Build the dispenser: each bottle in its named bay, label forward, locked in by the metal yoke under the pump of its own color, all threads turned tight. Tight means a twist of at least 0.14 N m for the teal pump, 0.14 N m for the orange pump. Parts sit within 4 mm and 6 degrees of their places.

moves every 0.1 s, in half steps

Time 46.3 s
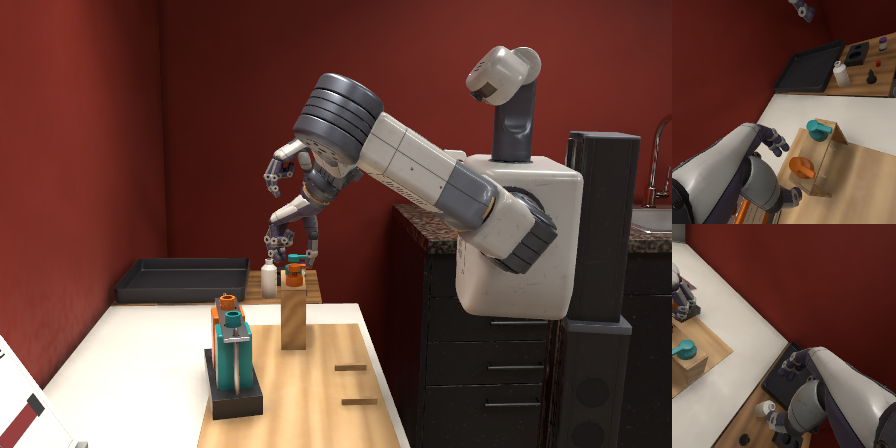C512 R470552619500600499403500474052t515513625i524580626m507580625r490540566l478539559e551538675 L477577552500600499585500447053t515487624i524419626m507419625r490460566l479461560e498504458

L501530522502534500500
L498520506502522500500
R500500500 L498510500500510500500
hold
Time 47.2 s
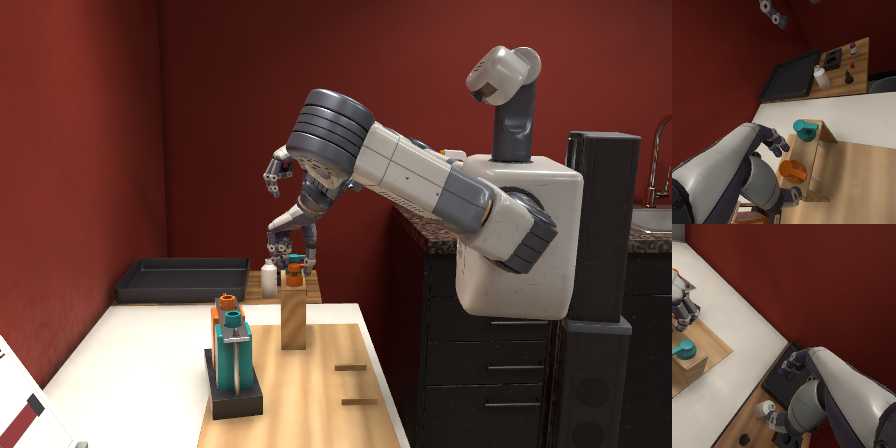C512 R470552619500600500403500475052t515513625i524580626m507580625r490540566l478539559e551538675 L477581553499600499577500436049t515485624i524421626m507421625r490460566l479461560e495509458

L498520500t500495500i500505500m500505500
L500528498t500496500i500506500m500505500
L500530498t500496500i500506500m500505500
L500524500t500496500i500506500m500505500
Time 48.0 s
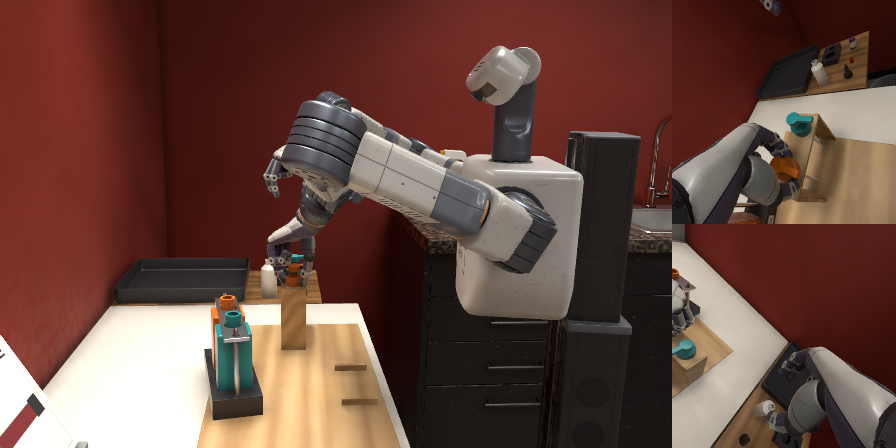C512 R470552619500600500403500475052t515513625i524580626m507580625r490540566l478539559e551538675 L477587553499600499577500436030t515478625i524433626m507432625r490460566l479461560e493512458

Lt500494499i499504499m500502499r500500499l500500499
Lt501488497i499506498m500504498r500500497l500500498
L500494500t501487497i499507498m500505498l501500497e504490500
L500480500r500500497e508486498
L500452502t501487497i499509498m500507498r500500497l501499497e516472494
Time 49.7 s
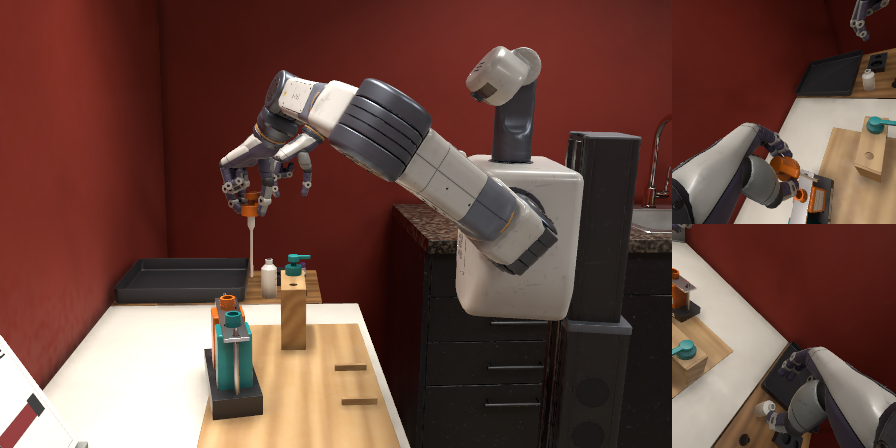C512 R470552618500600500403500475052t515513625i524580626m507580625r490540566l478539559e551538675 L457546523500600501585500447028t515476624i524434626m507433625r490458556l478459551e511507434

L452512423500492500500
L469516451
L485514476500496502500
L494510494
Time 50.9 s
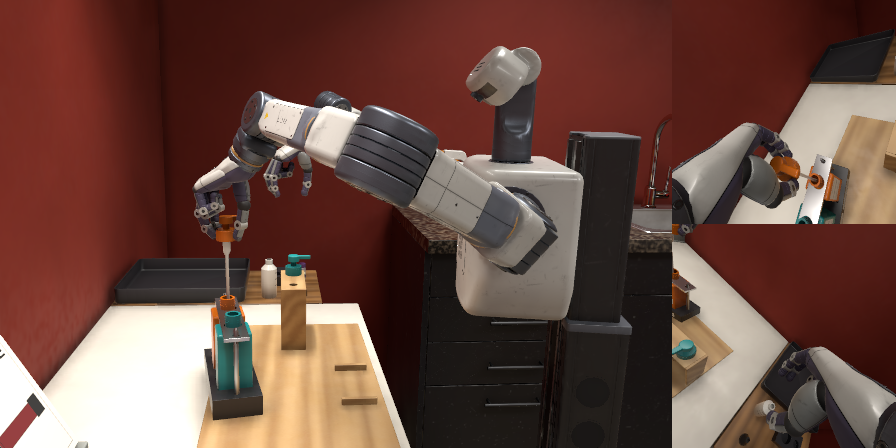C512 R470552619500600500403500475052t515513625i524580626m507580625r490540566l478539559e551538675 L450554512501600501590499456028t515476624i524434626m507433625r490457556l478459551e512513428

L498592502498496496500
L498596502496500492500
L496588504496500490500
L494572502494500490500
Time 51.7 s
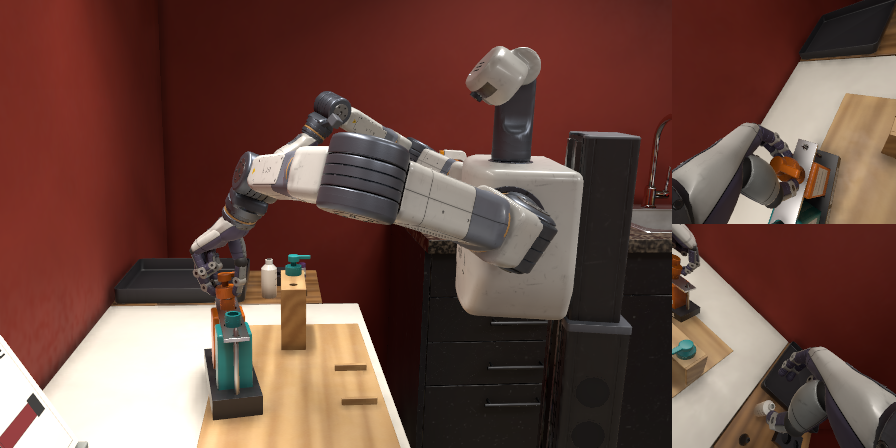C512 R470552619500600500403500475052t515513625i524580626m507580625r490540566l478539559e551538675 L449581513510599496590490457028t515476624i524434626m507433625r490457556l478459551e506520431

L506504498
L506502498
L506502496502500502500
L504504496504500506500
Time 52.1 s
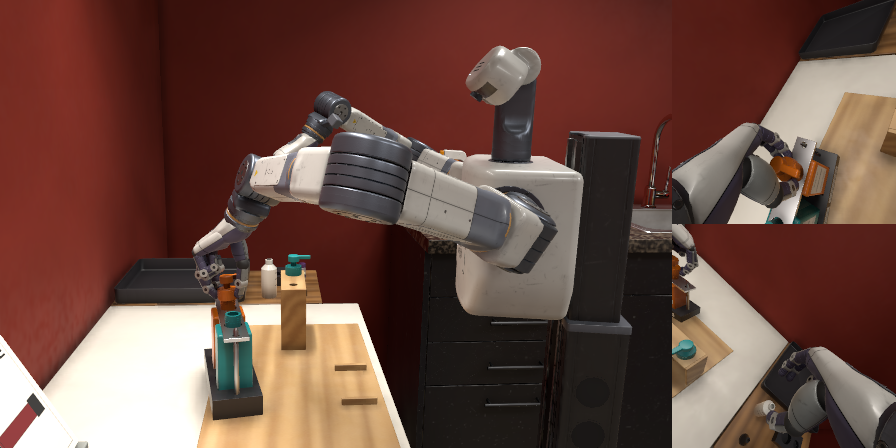C512 R470552619500600500403500475052t515513625i524580626m507580625r490540566l478539559e551538675 L450581512509600497590491457028t515476624i524434626m507433625r490457556l478459551e506520430

L504506498506500508500
L502508500506500512500
L500508500506500512500
hold
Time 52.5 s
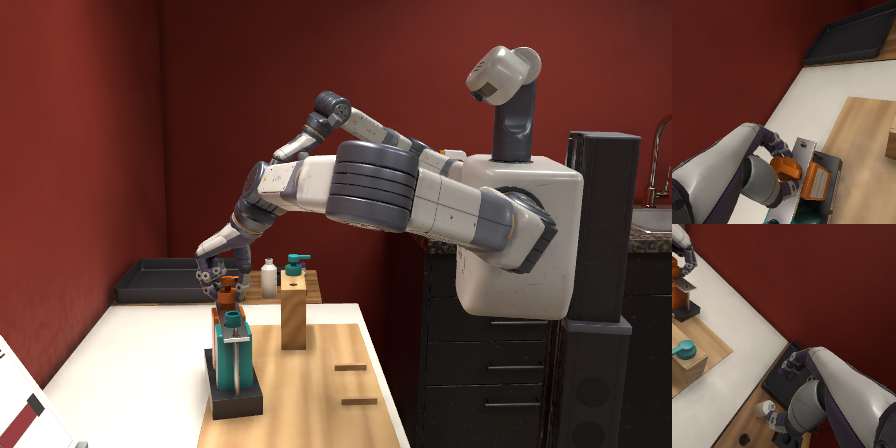C512 R470552619500600500403500475052t515513625i524580626m507580625r490540566l478539559e551538675 L450582512501600501590499457028t515476625i524434626m507433625r490457556l478459551e508522427

hold
L500504500500500500500
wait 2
Lt500492498i499504499m500503499
L498502502t500501500i500501500m500501500
L498500502t500502500i500498500m500498500
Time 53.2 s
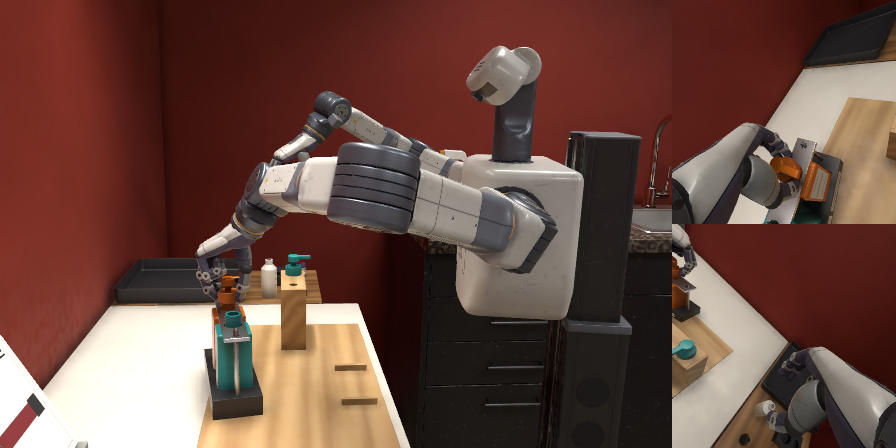C512 R470552619500600500403500475052t515513625i524580626m507580625r490540566l478539559e551538675 L450582512501600501590500457029t515477624i524434626m507433625r490457556l478459551e508522427

L500498500t500504500i500496500m500496500
L500490500500500502500t500509500i500486500m500488500r500501502l500501501
L500482498498500502500t500521499i500477499m500478500r500504503l501502505
L498474496498500502500t500516499i500481499m500482500r500501505l500501504
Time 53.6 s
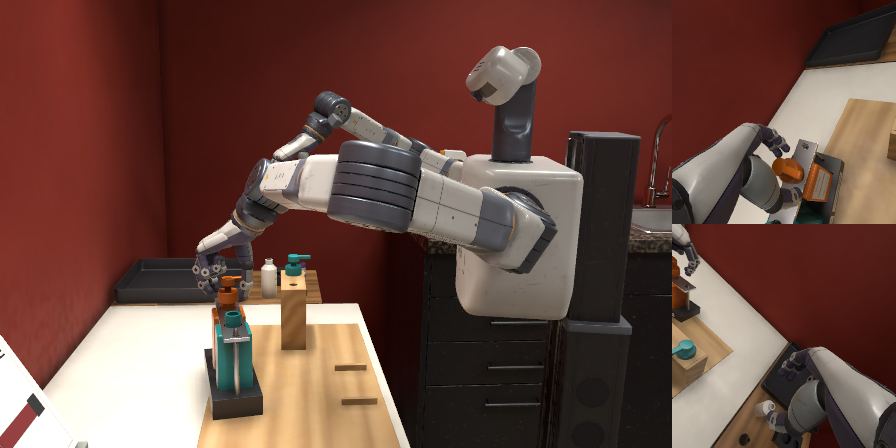C512 R470552619500600500403500475052t515513625i524580626m507580625r490540566l478539559e551538675 L450581512500600501590500457052t515488625i524420626m507421625r490458557l478460552e509521427

L494472492t500509499r500501504l500501503
L484478488t500501500i500498500r500499505l500501505
L474488485l501501504
L462496485500502500500r500499503e496498506
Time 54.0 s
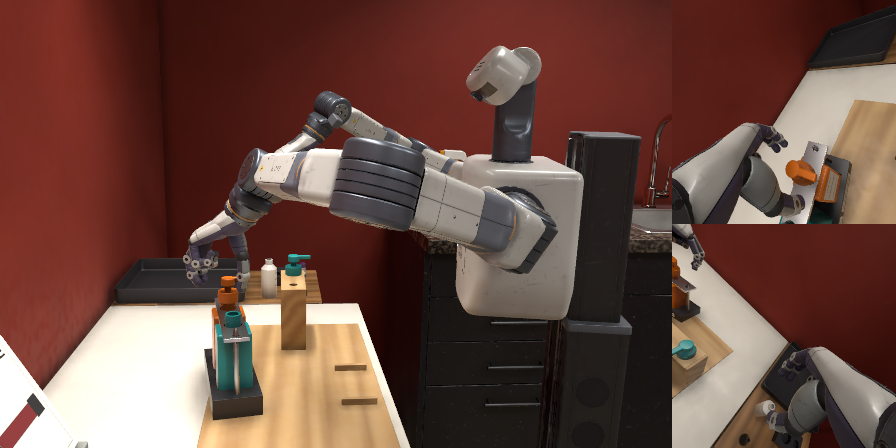C512 R470552619500600500403500475052t515513625i524580626m507580625r490540566l478539559e551538675 L447576510500600500590500457071t515496624i524410625m507410625r490459564l478461558e509521427

L450500489r500500502l501500501e488498512
L444500506500504500500l500500501e477498525
L443500524e467498537
L453500545500504500500r500501501e461496549
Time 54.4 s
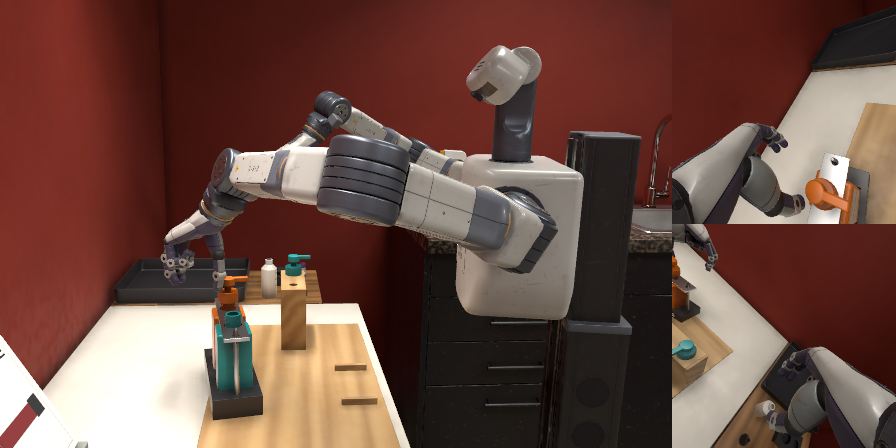C512 R470552618500600500403500475052t515513625i524580626m507580625r490540566l478539559e551538675 L436576512500600500589500455071t515496624i524411625m507410625r490459565l478461559e506520431

L470500561500504500500e461494553
L502500566500504502500e471490545
L530500559500504502500e485488528
L555498535500504502500e504486504
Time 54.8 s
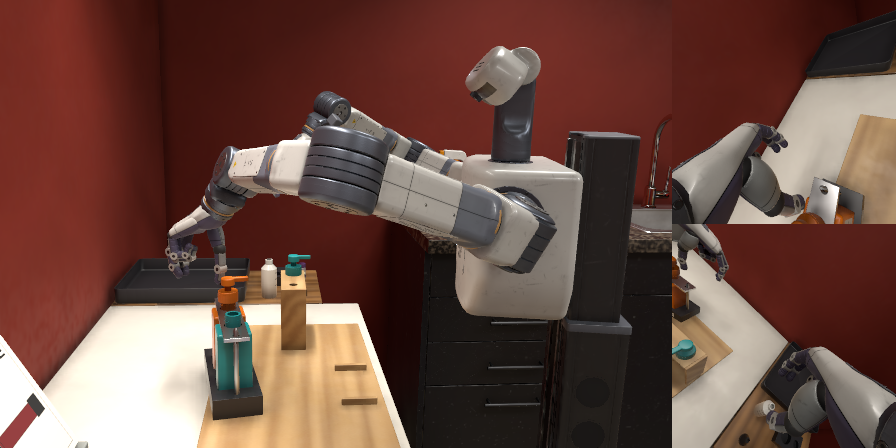C512 R470552619500600500403500475052t515513625i524580626m507580625r490540566l478539559e551538675 L437576524500600500588500452071t515496624i524411625m507410625r490460566l478461560e500519439

L566498508500504500500
L559500472500504500500
L541502449500506500500
L508502438
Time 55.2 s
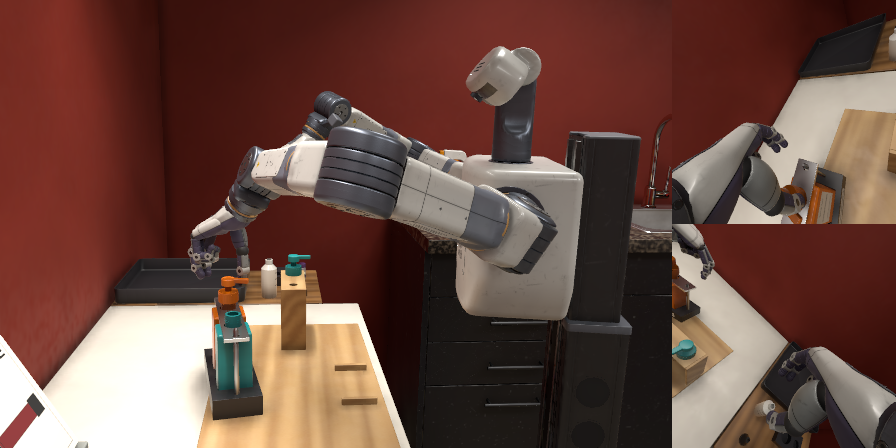C512 R470552619500600500403500475052t515513625i524580626m507580625r490540566l478539559e551538675 L447576518499600500586501450069t516495624i524411625m507410625r490460566l478461560e505518433

L480502439500504498500
L451502459500504498500e504510490
L436502486500506500500t498502500
L439502522500506500500t497501500
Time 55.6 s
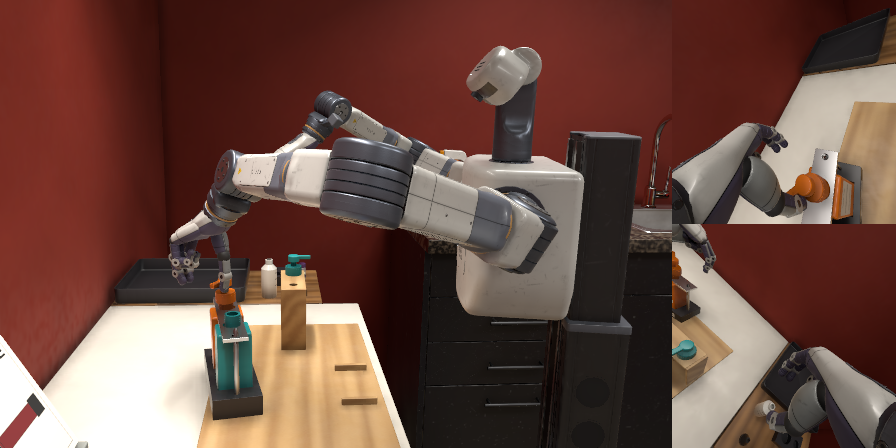C512 R470552618500600500403500475052t515513625i524580626m507580625r490540566l478539559e551538675 L440576512500600500585500448072t517498624i524411625m507410625r490460566l478461560e506521430

L453502549t496499500
L484502564500504500500
L516500568500504502500t499496500e477484541
L545502549500504502500e496482516
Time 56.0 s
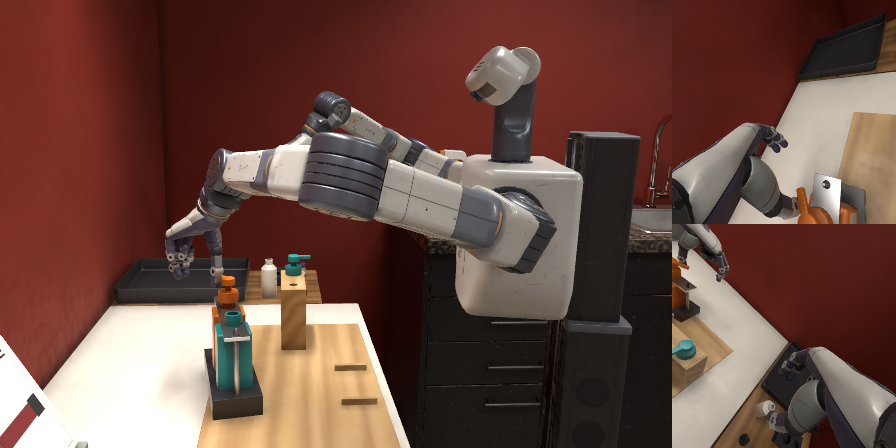C512 R470552619500600500403500475052t515513625i524580626m507580625r490540566l478539559e551538675 L437577523500600500583500445072t511498624i524411625m507410625r490460566l478461560e500520438

L565500524500504500500t503496501
L566502488500504500500t504498501
L553500461500504500500
L524502439500504500500t503502500
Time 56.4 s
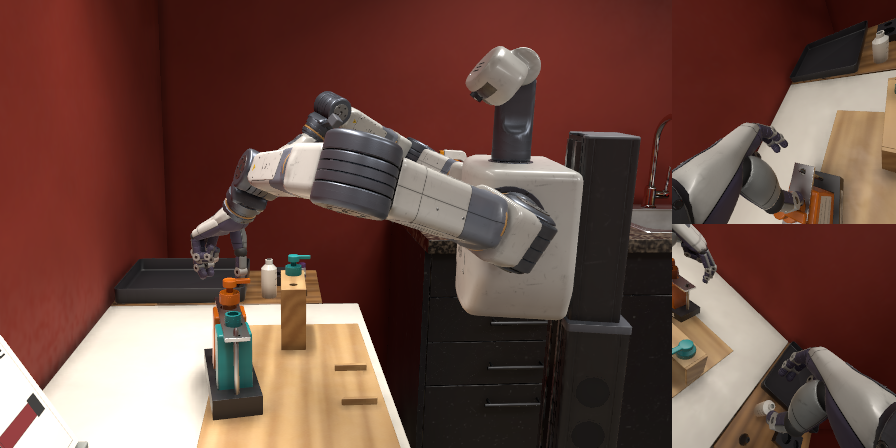C512 R470552619500600500403500475052t515513625i524580626m507580625r490540566l478539559e551538675 L448577521499600500582500442067t515492625i524411625m507410625r490460566l478461560e504519434

L494502434500504498500t502504500
L461502449500504498500e513514478
L441502472500506500500t498504499e492508504
L436502506t497503499e473502529
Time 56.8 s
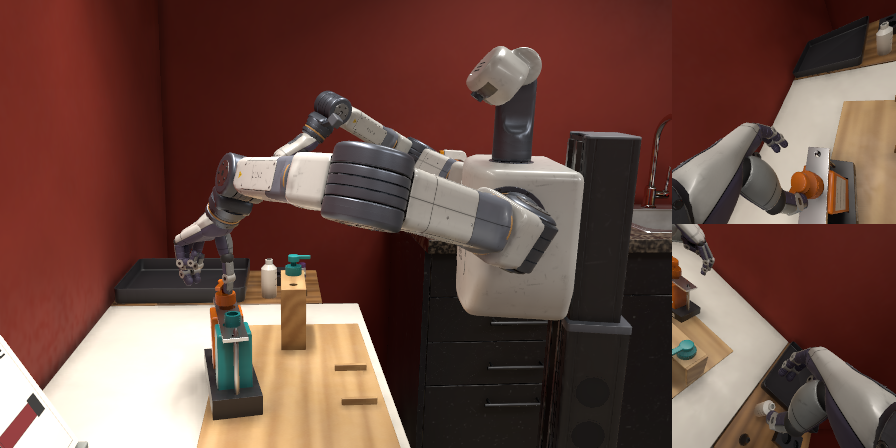C512 R470552618500600500403500475052t515513625i524580626m507580625r490540566l478539559e551538675 L441577512500600500580500440072t519498625i524411625m507410625r490460566l478461560e507522429

L445502536500504500500t495501499e461502545
L470502561500504500500e461494553
L500502568500506500500t497497500e471488547
L534500559t499497500
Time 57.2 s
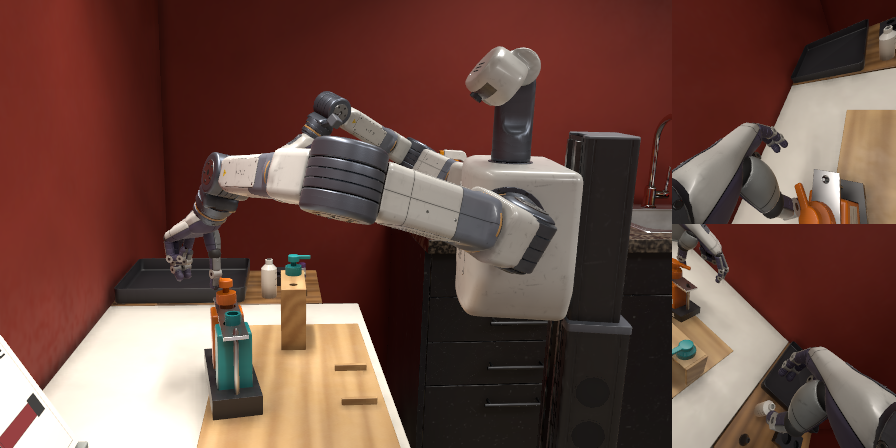C512 R470553619500600500403500475052t515513625i524580626m507580625r490540566l478539559e551538675 L436578523500600500578500437073t512499624i524411625m507410625r490460566l478461560e500521438

L557500538500504502500t501496500
L566500504500504502500t503497501
L561502472500504500500
L537502445500504500500t503501501
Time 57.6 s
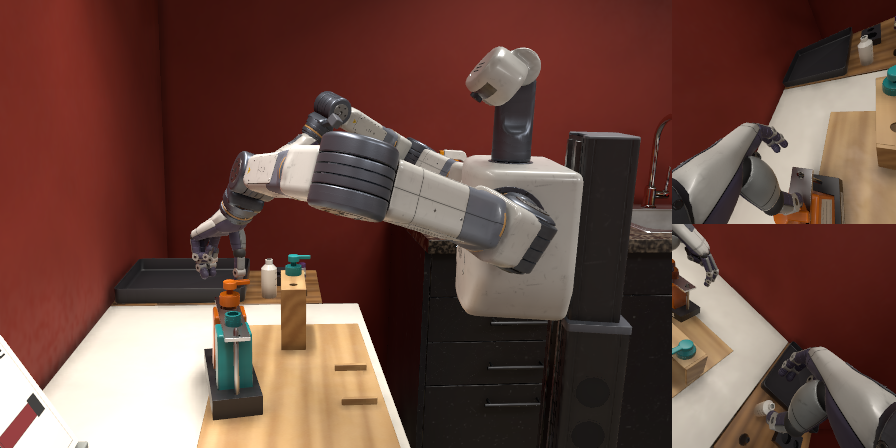C512 R470552619500600500403500475052t515513625i524580626m507580625r490540566l478539559e551538675 L448578523499600500576500435067t514493625i524411625m507410625r490460566l478461560e503520435

L510502434500504498500t502502500
L474502441500504498500t501503500e521512469
L449502459500504498500t500504499
L436502494500504500500t498503499
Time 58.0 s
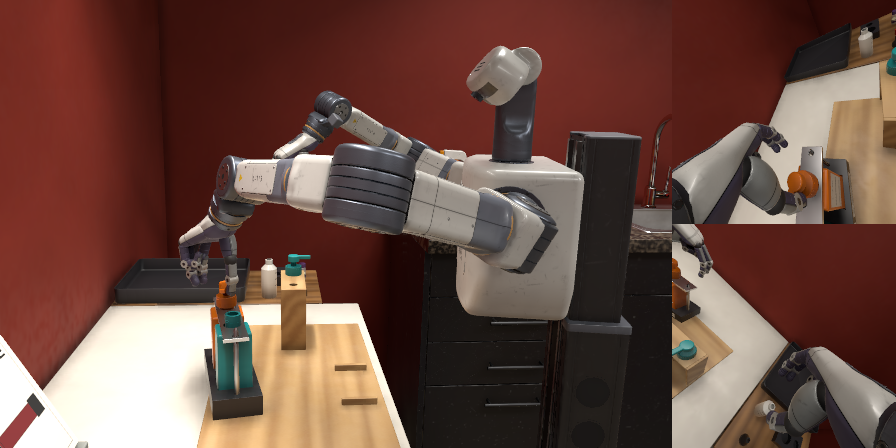C512 R470552618500600500403500475052t515513625i524580626m507580625r490540566l478539559e551538675 L443578513500600500575500433071t518497624i524411625m507410625r490460566l478461560e507522428

L439502524500506500500
L457502551t496500500
L484502564500504500500t497498500
L514500564500504502500
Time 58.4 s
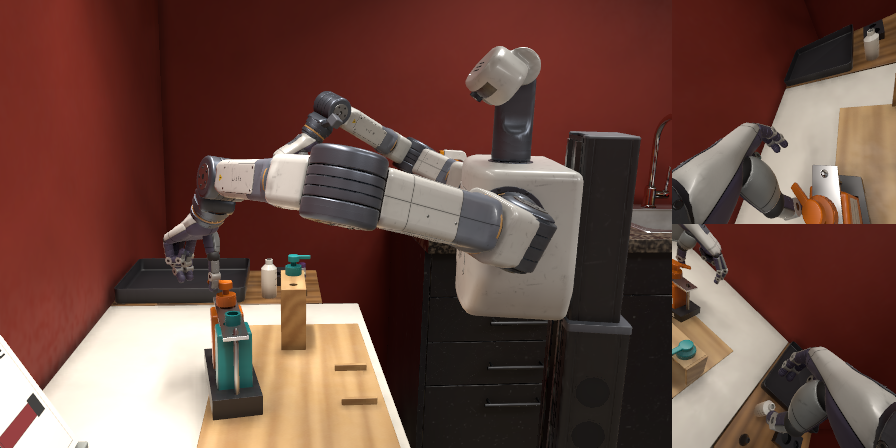C512 R470552618500600500403500475052t515513625i524580626m507580625r490540566l478539559e551538675 L436579522500600500573500431074t513499624i524411625m507410625r490460566l478461560e500523436

L533500549500504502500t500496501e492484518
L543500527e504484502
L542500513500502500500t502497501e510486494
L532502501t503498500
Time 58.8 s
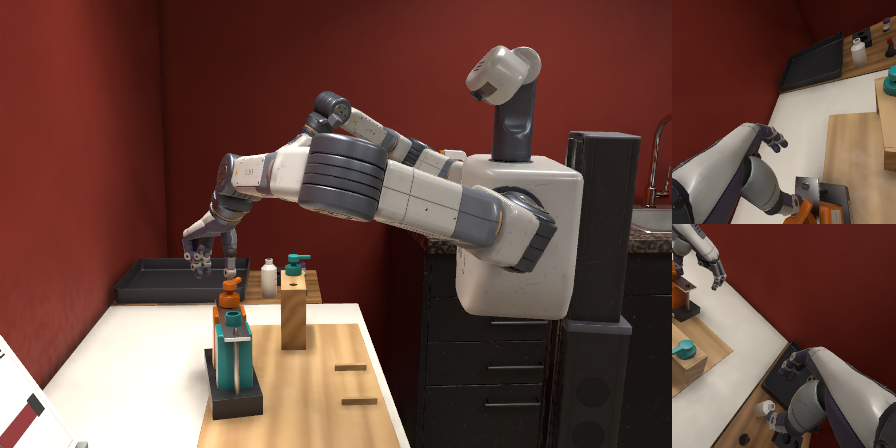C512 R470553619500600500403500475052t515513625i524580626m507580625r490540566l478539559e551538675 L443579528500600500571500430069t513495625i524411625m507410625r490460566l478461560e500521438

L522500497t503500500
L510488498
L502476498t502503500
L498470494
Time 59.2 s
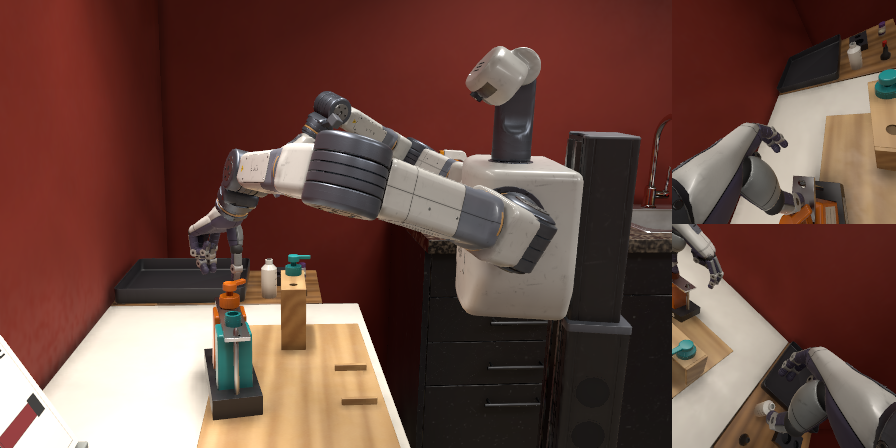C512 R470552619500600500403500475052t515513625i524580626m507580625r490540566l478539559e551538675 L445576527500600500571500430069t515494625i524411625m507410625r490460566l478461560e501520437

L502472484
L513482460
L524494435t499501500
L528502429e546514441
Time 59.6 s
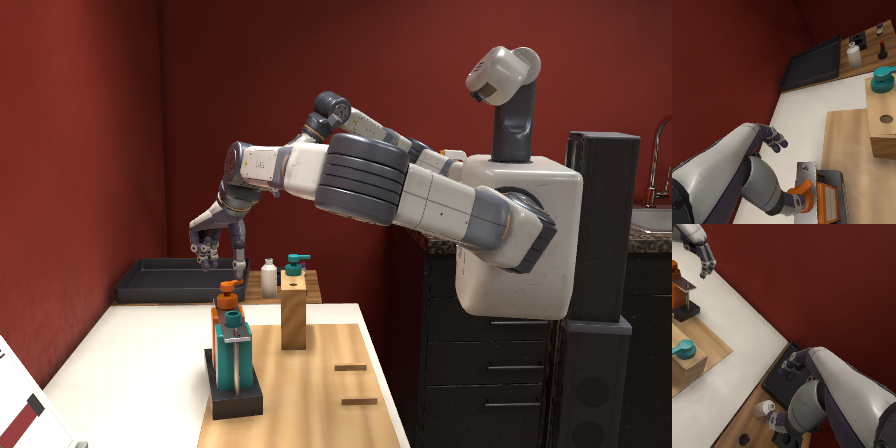C512 R470552619500600500403500475052t515513625i524580626m507580625r490540566l478539559e551538675 L448573519500600500571500430070t515496625i524411625m507410625r490460566l478461560e505520431

L524502439e543512449
L515500466e525506471
L506500486e512504486
Le502500498
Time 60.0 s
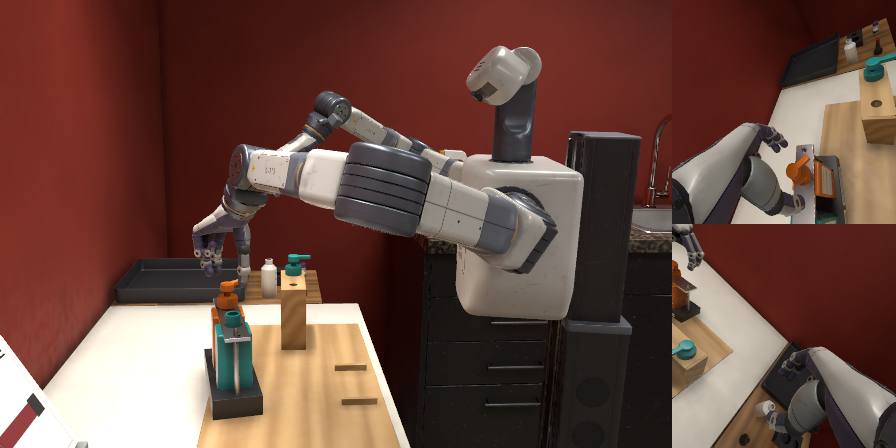C512 R470552618500600500403500475052t515513625i524580626m507580625r490540566l478539559e551538675 L451573512499600500571500430071t515496625i524411625m507410625r490460566l478461560e511522425

hold
hold
L500506500t500496500i500505500m500505501
L500512500
L498522500i500505500m500505500
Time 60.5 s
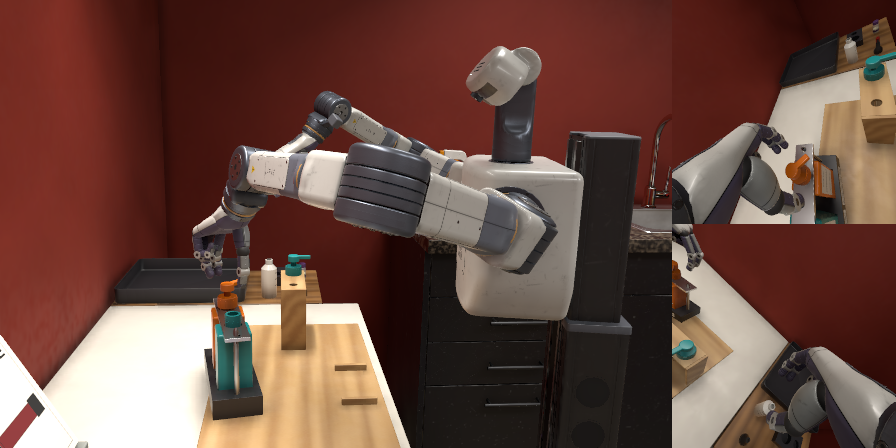C512 R470552619500600500403500475052t515513625i524580626m507580625r490540566l478539559e551538675 L450574512500600500571500430067t515495625i524413625m507413625r490460566l478461560e511522425

L498528498500502500500t500496500i500505500m500505500
L500532498t500496500i500505500m500505500
L500532500i500505500m500505500
L500530500t500496500i500505500m500505500
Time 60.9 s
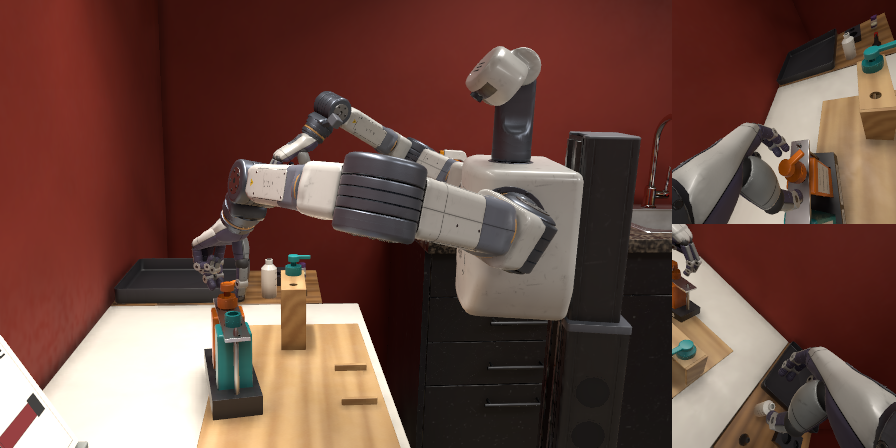C512 R470552619500600500403500475052t515513625i524580626m507580625r490540566l478539559e551538675 L450580512500600500570500429055t515490625i524420625m507420626r490460566l478461560e510525424

L500528500t500496500i500505500m500505500
L500522500t500496500i500505500m500505500
L500516500t500496500i500505500m500505500
Lt500496500i500505500m500505500
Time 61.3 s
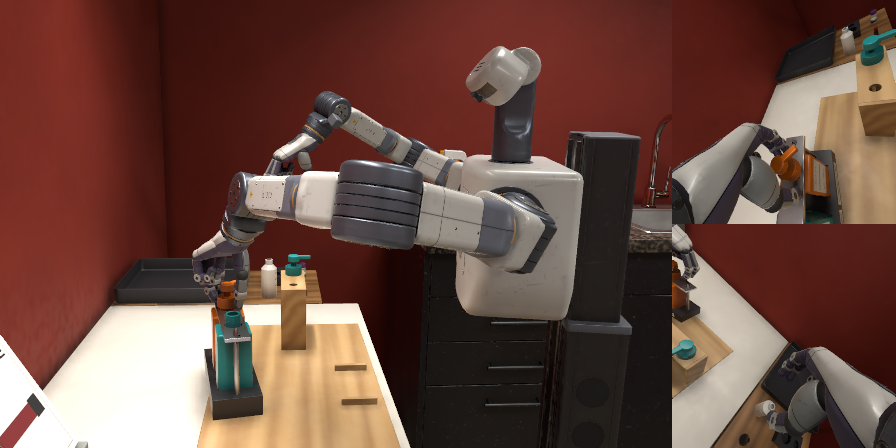C512 R470552619500600500403500475052t515513625i524580626m507580625r490540566l478539559e551538675 L450584512500600500570500429044t515485625i524426625m507426625r490460566l478461560e509526424

Lt500495500i500505500m500505500
Lt500495500i500505500m500505500
Lt500495500i500505500m500505500
Lt500495500i500501500m500505500
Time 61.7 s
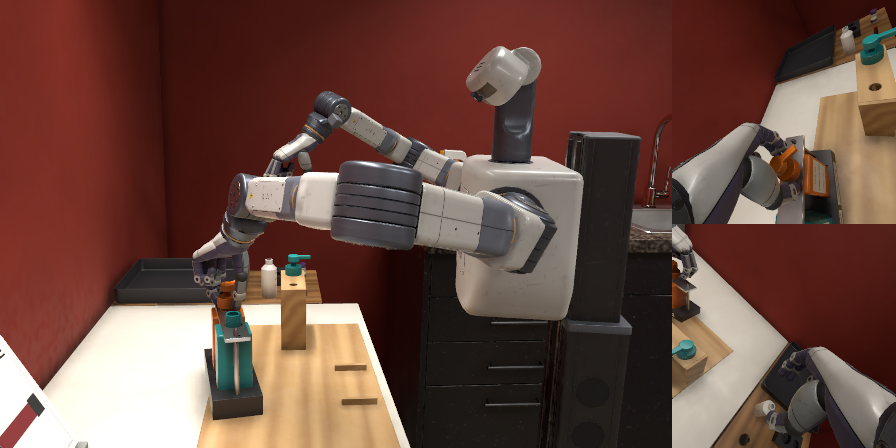C512 R470552619500600500403500475052t515513625i524580626m507580625r490540566l478539559e551538675 L450585512500600500570500429033t515480625i524432626m507432626r490460566l478461560e509526424

Lt500495500i500499500m500506500
Lt500498500i500502500m500501500
Lt501487497i499508498m499506497r500500499l501500499
L500502500500506500500t502477493i498513496m499511494r500500497l501500497
L500500500500516500500t502473491i498514496m499514494e500500500
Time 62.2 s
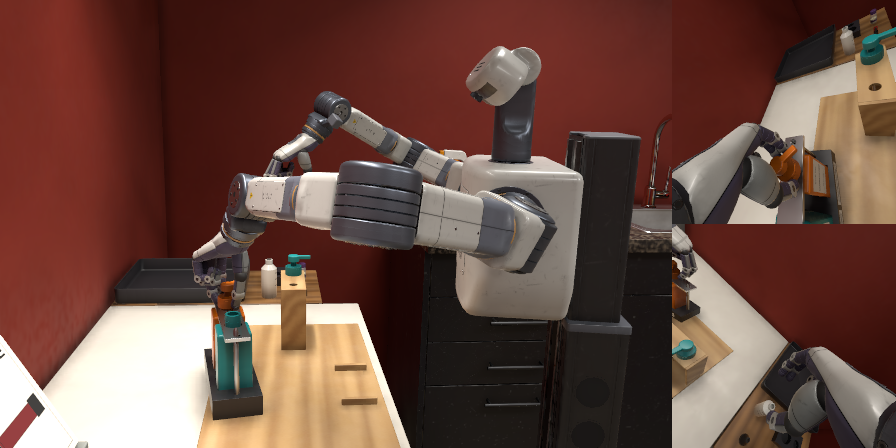C512 R470552619500600500403500475052t515513625i524580626m507580625r490540566l478539559e551538675 L450585512500600500570500428028t515477624i524433625m506434625r490460565l479461559e509527424

L500500500500532500500t502476493i498512497m500512495r500500497
L500500500500544500500t501478494m500511496r500500497l501499497
L500500500500556500500
L500500500500562500500r500500497
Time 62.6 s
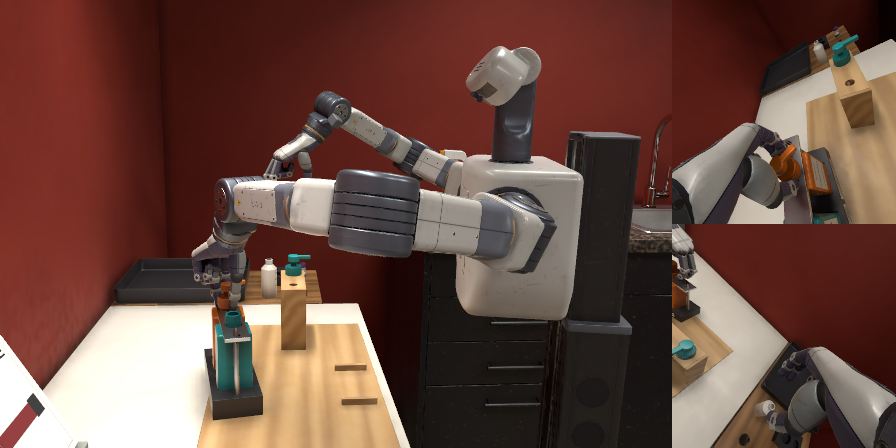C512 R470552619500600500403500475052t515513625i524580626m507580625r490540566l478539559e551538675 L450585512500600500549500413027t516476624i524433625m506434625r490460561l479460555e508529424

L500500500500566500500t500478494r500500497l500500498
L500500500500566500500t499477493m500511496l500500498e475522521
L500500500500566500500t498474492i499514496m500513495r500499497l500500498
L500500500500566500500t497471490i498516495m500514494l500499498
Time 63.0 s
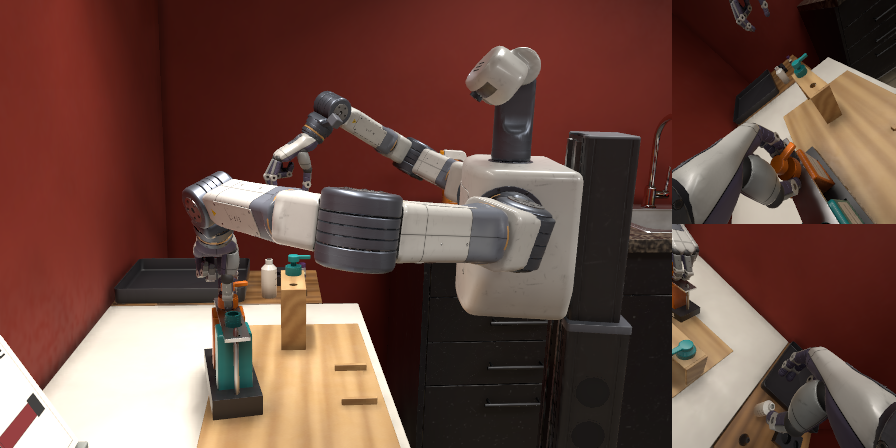C512 R470552619500600500403500475052t515513625i524580626m507580625r490540566l478539559e551538675 L450585512500600500508500400026t519476624i524433625m506435625r491460558l479460553e504534428

L502500498500562500500t496469489i498517495
L502500498500558500500r499499499
L502500498500546500500t494470489m500514494l500499500e477502531
L502500500500530500500
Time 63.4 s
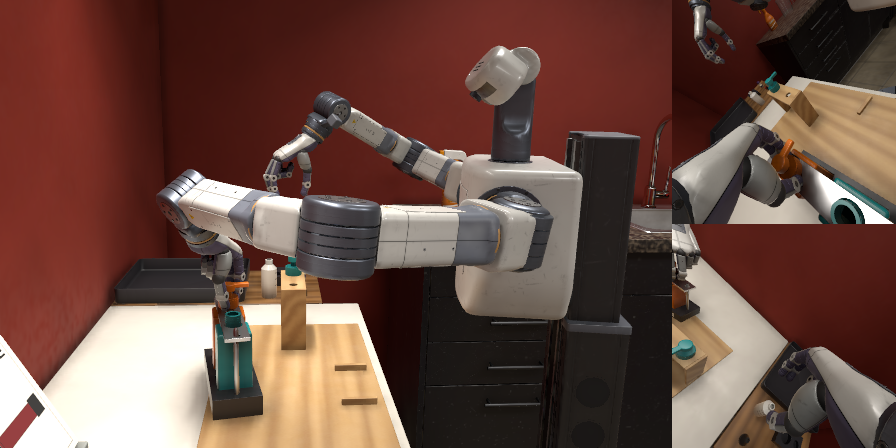C512 R470553619500600500403500475052t515513625i524580626m507580625r490540566l478539559e551538675 L450585512500600501472501404025t524475624i523432626m505437625r490459556l479459551e498537434

L504500498498516500500t488471489i498518494r500498499
Lt486471489
L504500498t484471489i499519494m501512495
hold
Lt482471489
L504500498498506500500
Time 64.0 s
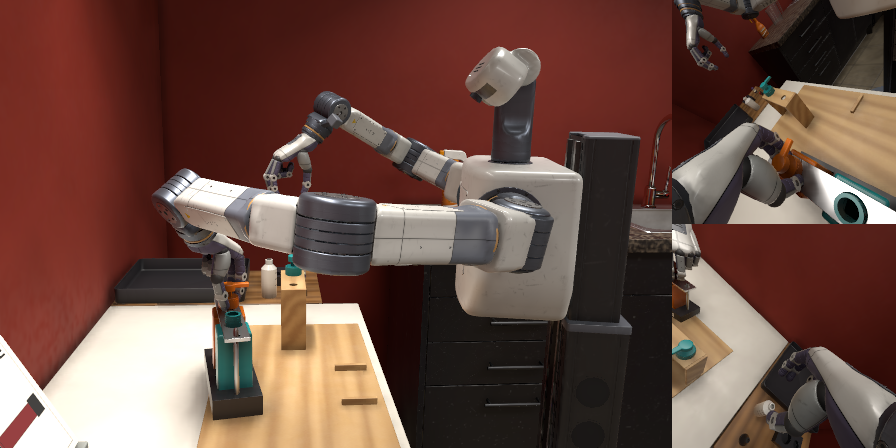C512 R470552619500600500403500475052t515513625i524580626m507580625r490540566l478539559e551538675 L450585513500600501467500406025t525475624i524432626m505437625r490457556l478459551e498537435

L504500498498510500500
L504500498498516500500
L504500498498522500500
L504500498498524500500
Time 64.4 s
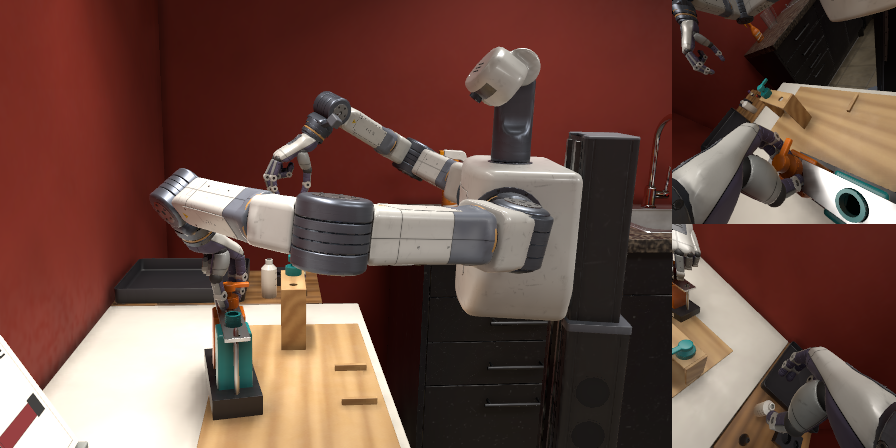C512 R470553619500600500403500475052t515513625i524580626m507580625r490540566l478539559e551538675 L450585513499600501461500408025t525475624i524432626m505438625r490457556l478459551e497537437

L504500498498522498500
L504500498498516498500
L504502496t490472489i498519494m501510495
Lt504480493i497522493m500510496
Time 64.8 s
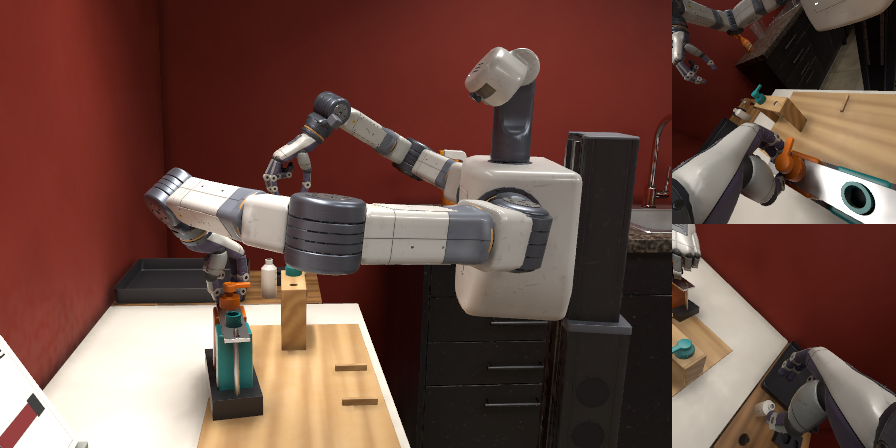C512 R470553619500600500403500475052t515513625i524580626m507580625r490540566l478539559e551538675 L450585513501600500452501412000t502456617i524437625m506445622r490457556l478459551e495538439

Lt514488497i497517495m499508497
L500500492t515488497
Lt514486496i497517495m499509497
Lt514484495i497517494m500510496
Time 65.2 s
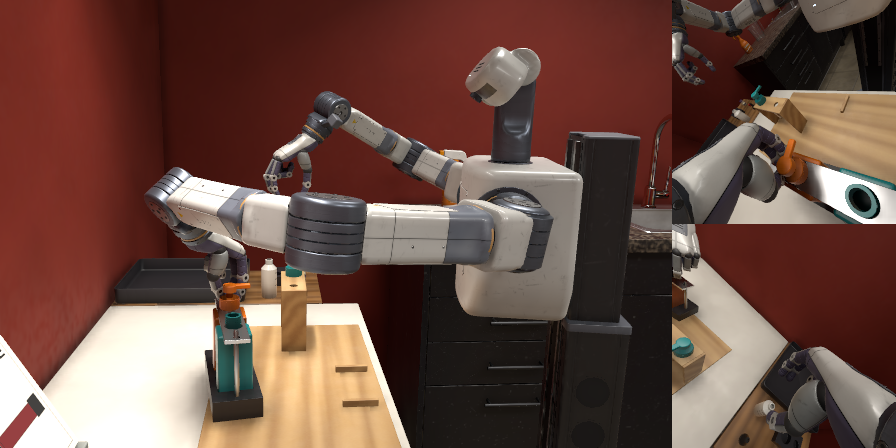C512 R470553619500600500403500475052t515513625i524580626m507580625r490540566l478539559e551538675 L450585513501600500452501413000t504456618i524439625m505446623r490457556l478459551e495538439

Lt512485495
L498502494t510496500i499508497m500501499r500501502l500500501
L496500494t506515504i500493499m500487501r500502506l500501503
L494500496t504527505i501486500m500482502r500504507l501502507
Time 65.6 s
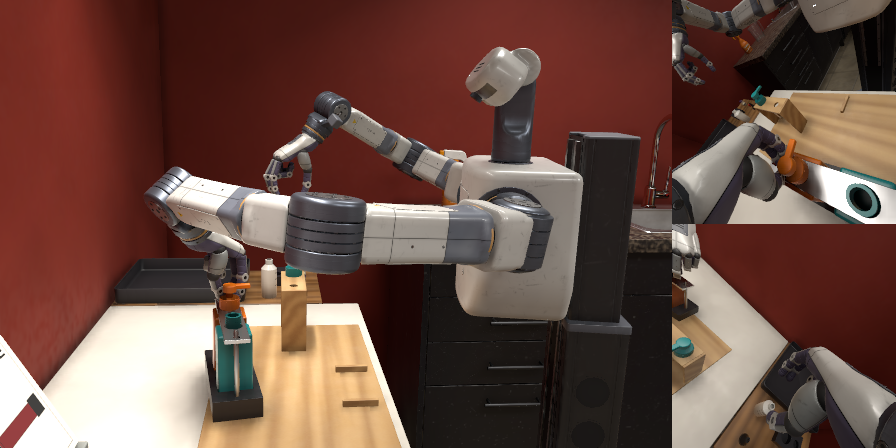C512 R470553619500600500403500475052t515513625i524580626m507580625r490540566l478539559e551538675 L450584513501600500451501413001t504457620i524438625m506444624r490458558l478459552e494538440

L494500496t505529505i499486500m500479502r500502507l501502506
L498498498500490502500t509526502i500487500m500486501
L500496498500478502500t509510501i500494500r500499503l500500502
L502496498500462502500t506501500
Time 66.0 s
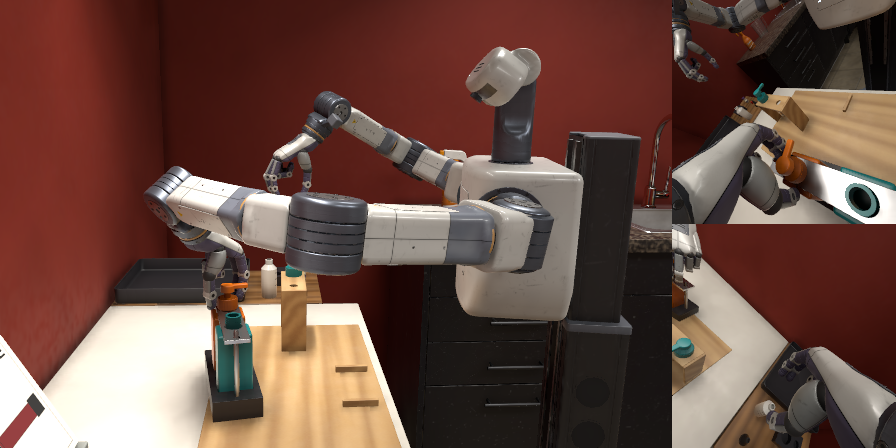C512 R470552618500600500403500475052t515513625i524580626m507580625r490540566l478539559e551538675 L449584513500600500457500410050t513488624i524422625m507423625r490460565l479461558e495538439

L502496498500448500500t502497500l500500501e529484461
L502498498500438500500t500497500
L504498498500436500500
L504502498500436500500
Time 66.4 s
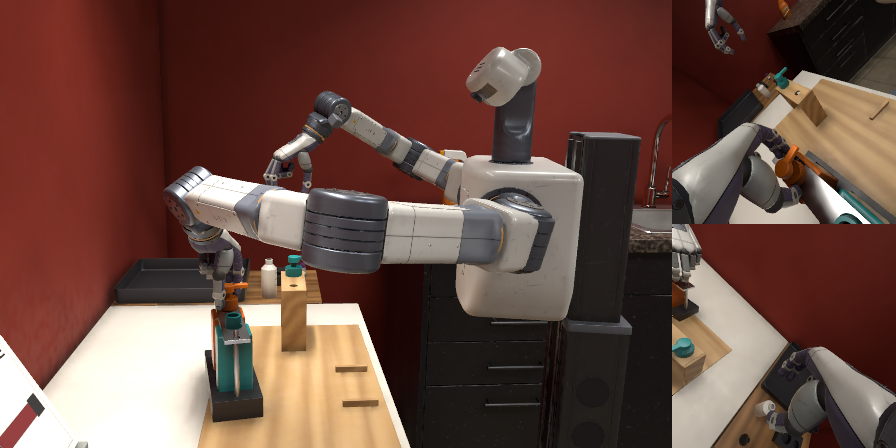C512 R470552619500600500403500475052t515513625i524580626m507580625r490540566l478539559e551538675 L450583512500600500492500400047t515485624i524422625m507423625r490460566l479461559e501535431

L502502500502442500500
L502504500502454500500
L502502500500470500500e514486488
hold
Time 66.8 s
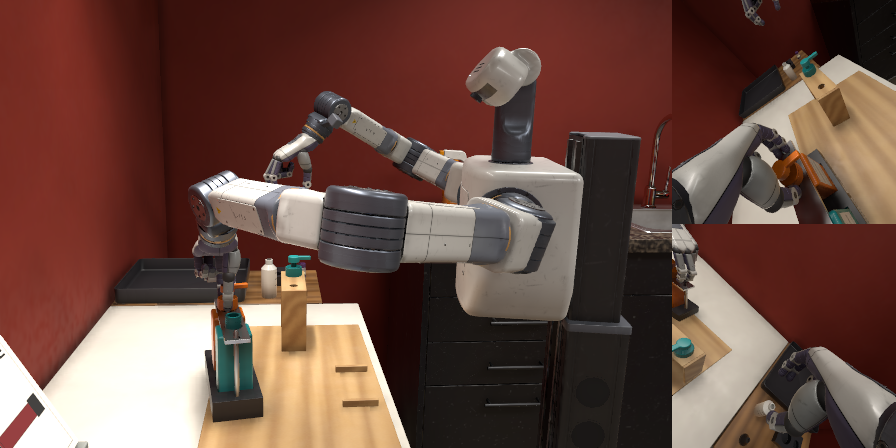C512 R470552619500600500403500475052t515513625i524580626m507580625r490540566l478539559e551538675 L450584512500600500524500403047t515485624i524422625m507423625r490460566l479461559e506533426

hold
L500502500500500500500
hold
Lt500499500i500502500m500501500
Lt500495500i500505500m500505500
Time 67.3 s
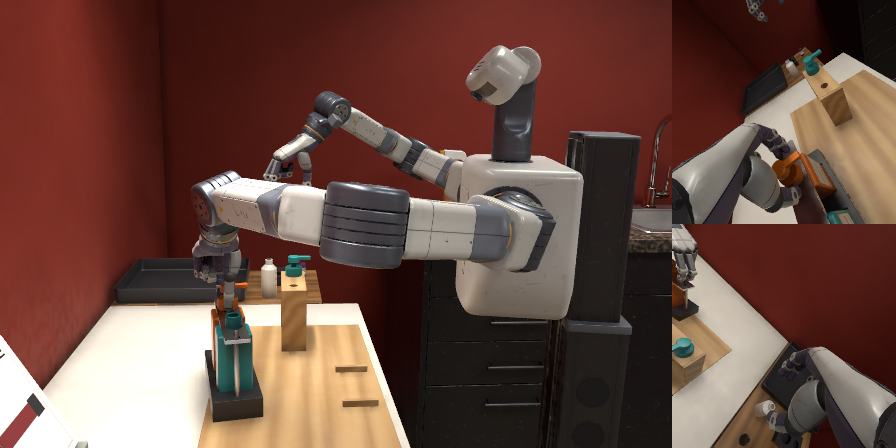C512 R470552619500600500403500475052t515513625i524580626m507580625r490540566l478539559e551538675 L450584512500600500526500403047t515485624i524422625m507423625r490460566l479461559e506532426

L502502498i500505500
L502504496t500500499i500505500m500505500
L504504496t500502500i500505500m500505500
Li500505500m500505500
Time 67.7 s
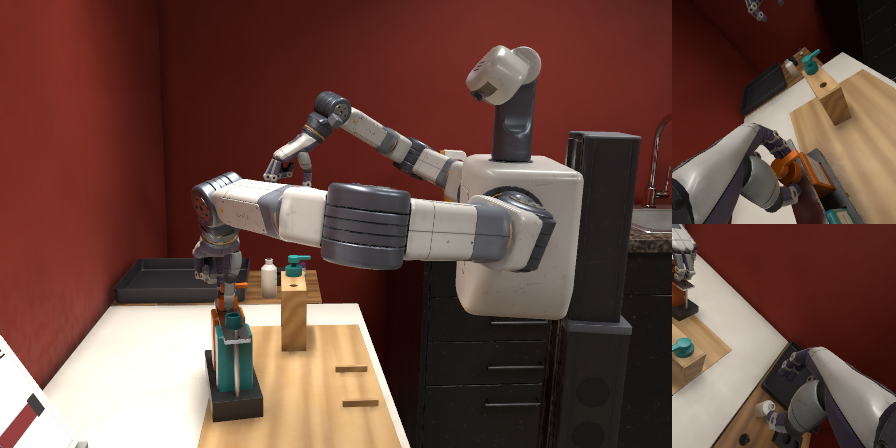C512 R470552619500600500403500475052t515513625i524580626m507580625r490540566l478539559e551538675 L451584512500600500526500403039t515483624i524429626m507429625r490460566l479461559e506532425

Li500506500m500505500
Li500506500m500505500
Li500506500m500505500
Li500506500m500505500
